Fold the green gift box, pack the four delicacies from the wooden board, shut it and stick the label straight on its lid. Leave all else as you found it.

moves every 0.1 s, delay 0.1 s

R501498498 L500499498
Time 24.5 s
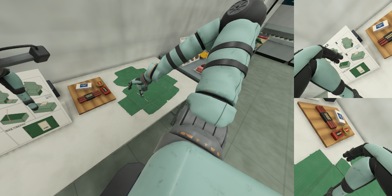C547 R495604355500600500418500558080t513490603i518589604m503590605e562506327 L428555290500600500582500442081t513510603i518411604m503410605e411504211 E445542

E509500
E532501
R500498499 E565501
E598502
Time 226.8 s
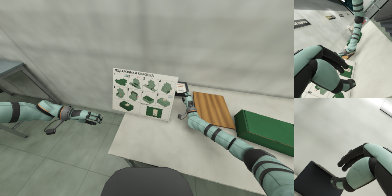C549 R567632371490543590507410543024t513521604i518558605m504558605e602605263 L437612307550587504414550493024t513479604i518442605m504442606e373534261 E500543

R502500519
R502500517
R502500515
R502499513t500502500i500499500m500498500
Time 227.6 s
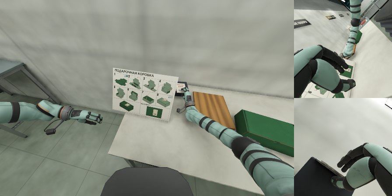C549 R568633383490543590507410543019t513524604i518555605m504555605e595603273 L437612307550587504414550493024t513479604i518442605m504442606e373534260 E500543

Rt500503500i500496500m500496500
Rt499503500i500496500m500496500
Rt499503500i500496500m500496500
Rt500503500i500496500m500496500
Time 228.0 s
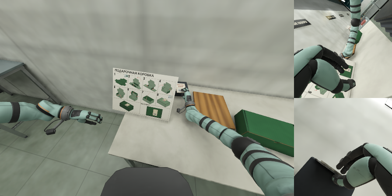C549 R568633383490543590507410543011t513527604i518551605m504550605e595603273 L437612307550587504414550493024t513479604i518442605m504442606e373534260 E500543

Rt500503500i500496500m500495500
Rt500504500i500496500m500495500
Ri500495500m500495500
Rt500501500m500499500
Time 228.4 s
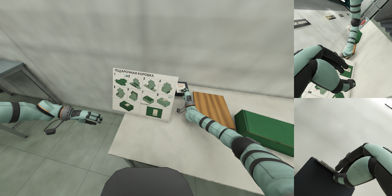C549 R568633383490543590507410543003t513530604i518547605m504546605e595603273 L437612307550587504414550493024t513479604i518442605m504442606e373534260 E500543

Rt501504498i500498498m500498498
Rt501510496i499496497m500496497
Rt501513495i499494497m500495497
R501499498t501511496m500494497
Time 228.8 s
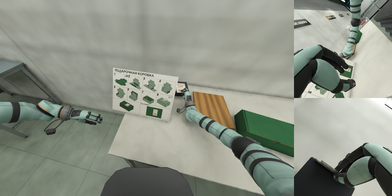C549 R568633383491543590507410543000t513532604i518543604m504546605e595603273 L437612307550587504414550493024t513479604i518442605m504442606e373534260 E500543

R501496495
R500493490
R500490486i500493497m500493497
R500486484
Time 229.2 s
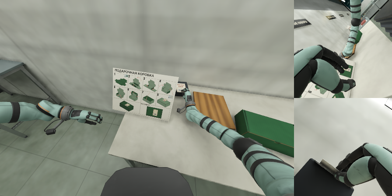C549 R568632382491543590507410543000t513534603i517543605m503545605e597603271 L437612306550587504414550493024t513479604i518442605m504442606e373534260 E500543

R500480487m501495498
R499474490
R499468493
R500464495e514490495
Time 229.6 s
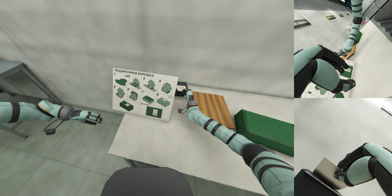C549 R567624377491543590507410544000t513534603i518543604m504543605e603603266 L437612307550587504414550493024t513479604i518442605m504442606e373534261 E500543

R500462495e514487498
R500464495
R500477496
hold
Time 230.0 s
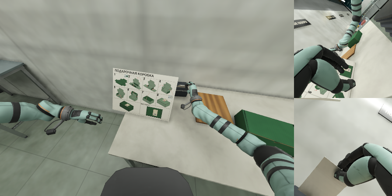C549 R567609375491543590507410544000t513534603i518543604m504543605e609598264 L437612307550587504414550493024t513479604i518442605m504442606e373534261 E500543

hold
hold
hold
R513497480 L495503524501494498500t500501500i500499500
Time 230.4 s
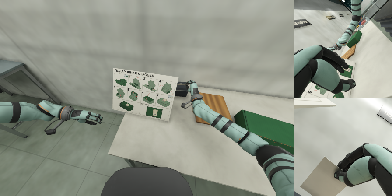C549 R567607375491543590507410543000t513534603i518543604m504543605e609597264 L437612307550587504414550493024t513479604i518442605m504442606e373534261 E500543

R525496461 L489508549502487496500t500502500m500499499
R530497455 L488510557502485495500i500499500
R529497456 L488510558503485494500i500498500
R529497456 L487511559503484495500i500499500m500499500
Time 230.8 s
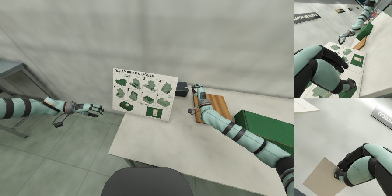C549 R575606362491543590507410544000t513534603i518543604m504543605e619594252 L433615324553584512418555481026t513480604i518442605m504441605e376540268 E500543

R529497456 L486511559503484495500t500501500i500498500m500498500e517527526
R529497455 L487510558503484495500i500499500e520528526
R530497455 L488510558503484495500t500502500i500499500e523532525
R530497455 L492509556503485496500e527534524
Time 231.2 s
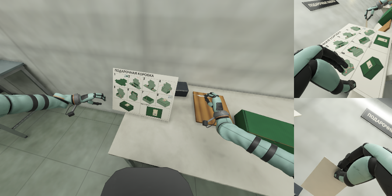C549 R588605343490543590507410544000t513534603i518543604m504543605e629583235 L428620350556579527429562466029t512481604i518440605m504439605e383552280 E500543

R527497458 L498509551503487497500e531534523
R516498474 L508506540502492498500
L516504528
L520502513
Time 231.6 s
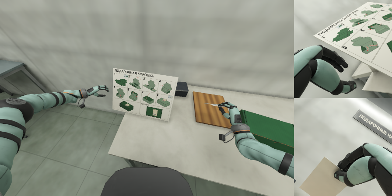C548 R598605327490543590507410544000t513534603i518543604m504543605e633569223 L427624373555575538439567457031t512482604i518439605m504439605e396566290 E500543

R500499499 L521500501
L519498495
L519497493
L520497494
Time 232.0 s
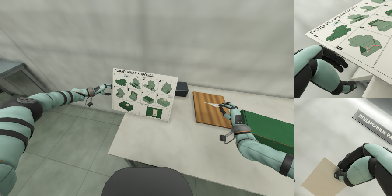C549 R598605326490543590507410543000t513534603i518543604m504543605e633570223 L436625375554575539439567457031t512482604i518439605m504439605e398566291 E500543

L520498494
L520499494
L520499494i500499500
L519498494
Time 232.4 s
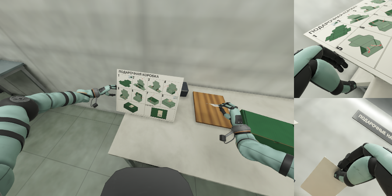C549 R599605327490543590507410543000t513534603i518543604m504543605e633570223 L445625373554575539439567457031t512482604i518440605m504439605e397564291 E500543

L519498493
L519498493e502499502
L520498494e503499502
L520499494e503501502
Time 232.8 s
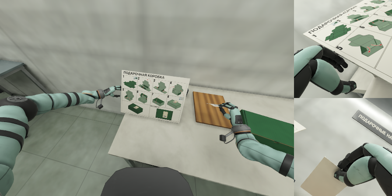C549 R599605326490543590507410543000t513534603i518543604m504543605e633570223 L453625371554575539439567457031t512483604i517439605m504439605e397564291 E500543

L519499494
L519498494
L519498494
L520498494
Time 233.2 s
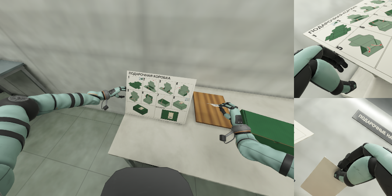C549 R599605326490543590507410543000t513534603i518543604m504543605e633570223 L462625369554575539439567457031t512483604i517439605m504439605e397564291 E500543

L518499494i501500500
L511499495
L501498498
L483498500
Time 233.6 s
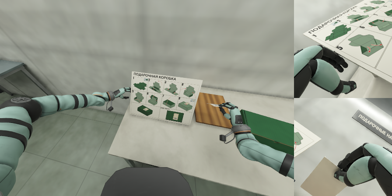C549 R598605326490543590507410543000t513534603i518543604m504543605e633570223 L469625367554575539439567457031t512483604i518439605m504439605e398566291 E500543

L468497497500502501500m500499500
L468492477499507502500t501496500i499503500m500501500
L473488457498511504500t500499500i499502500
L477486447498513505500t500497500m500501500e474467481
